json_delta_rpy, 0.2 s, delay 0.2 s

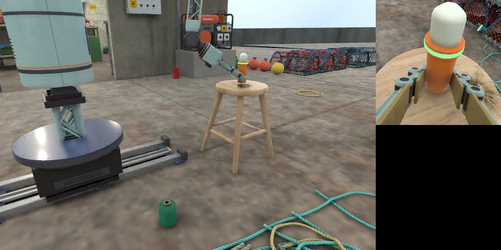R 884 -243 497, 68 -46 -57, -56 -83 0, 46. Camera -73 -1212 740, 49 79 -37, 85 -53 -1

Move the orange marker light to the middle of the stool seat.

{"arm": {"position": {"x": -0.1, "y": 0.1, "z": -5.8}, "grip": 0.21}}
